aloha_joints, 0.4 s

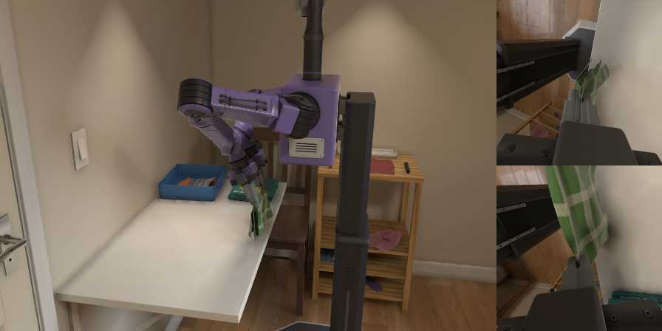R joints 76 32 77 128 -61 -95 35, 221 -48 939, -37 -1 -93, 93 -3 -37, 4. L joints 109 31 47 135 89 63 -23, 221 101 940, -37 0 -93, 93 -3 -37, 5. Torso joints 845. Base. Camera -71 1509 1526, 21 -93 -31, -98 -22 0
[1.910, 0.534, 0.826, 2.349, 1.548, 1.102, -0.408, 0.05, 1.335, 0.561, 1.340, 2.234, -1.066, -1.655, 0.613, 0.04, 0.845, 0.000, 0.000, 0.000]

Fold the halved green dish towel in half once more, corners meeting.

[1.909, 0.535, 0.826, 2.348, 1.549, 1.103, -0.409, 0.03, 1.335, 0.561, 1.340, 2.234, -1.064, -1.657, 0.612, 0.06, 0.845, 0.000, 0.000, 0.000]
